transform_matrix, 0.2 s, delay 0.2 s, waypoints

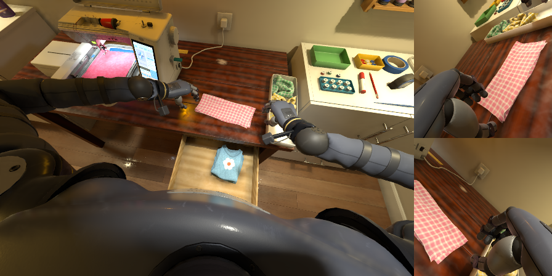R 463 -161 327, 38 11 -92, 88 27 39, 24, tips 15 27 125, 21 66 125, 4 66 125, -12 67 122, -27 69 109. L 487 157 308, 20 -19 -96, -67 69 -27, 43, tips 15 -18 124, 21 -76 125, 4 -76 125, -12 -76 122, -28 -78 110. Base. Camera 109 11 803, 41 8 -91, 19 -98 0
right matrix: -0.296 0.878 0.376 0.463 0.955 0.273 0.115 -0.161 -0.002 0.393 -0.919 0.327; gripper: 0.024; thumb: 0.015 0.027 0.125; index: 0.021 0.066 0.125; middle: 0.004 0.066 0.125; ring: -0.012 0.067 0.122; little: -0.027 0.069 0.109
left matrix: -0.712 -0.674 0.197 0.487 -0.702 0.686 -0.190 0.157 -0.007 -0.273 -0.962 0.308; gripper: 0.043; thumb: 0.015 -0.018 0.124; index: 0.021 -0.076 0.125; middle: 0.004 -0.076 0.125; ring: -0.012 -0.076 0.122; little: -0.028 -0.078 0.110
base: 0.000 0.000 0.000

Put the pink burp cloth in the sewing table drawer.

right matrix: -0.295 0.876 0.381 0.464 0.955 0.271 0.117 -0.161 -0.001 0.398 -0.917 0.327; gripper: 0.025; thumb: 0.015 0.026 0.125; middle: 0.004 0.067 0.125
left matrix: -0.845 -0.518 0.131 0.498 -0.534 0.829 -0.165 0.128 -0.023 -0.210 -0.978 0.305; gripper: 0.044; middle: 0.004 -0.077 0.125; ring: -0.012 -0.077 0.122; little: -0.027 -0.079 0.109
